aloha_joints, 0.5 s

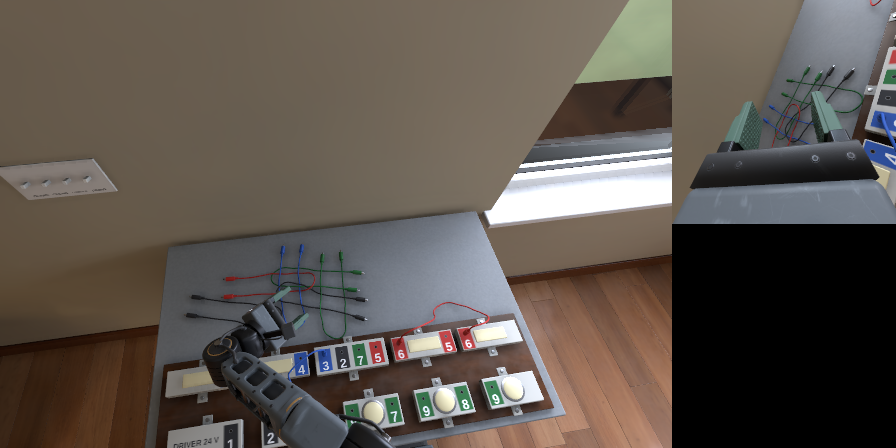R joints -46 22 99 -71 84 -30, 495 193 207, 62 -71 -33, -77 -45 -46, 62. Torso joints 405. Base. Camera 190 157 1003, 54 -11 -84, -16 -99 2
[-0.797, 0.383, 1.733, -1.235, 1.465, -0.522, 0.66, 0.405, 0.000, 0.000, 0.000]

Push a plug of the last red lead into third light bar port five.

[-0.703, 0.475, 1.460, -0.786, 1.383, -0.216, 0.66, 0.405, 0.000, 0.000, 0.000]
